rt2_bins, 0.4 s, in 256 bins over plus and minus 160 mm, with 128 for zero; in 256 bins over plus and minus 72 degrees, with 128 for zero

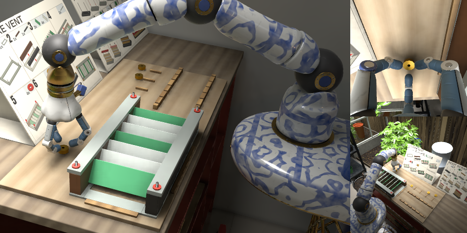R 618 238 33, 0 1 -100, -82 57 0, 29, tips 0 -22 133, 19 11 133, -19 11 132. Camera 147 1092 707, 19 -84 -51, -96 -28 9

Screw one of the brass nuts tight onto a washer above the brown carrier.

0 128 128 124 128 128 128 203 128 128 128 128 128 128 128 128 128
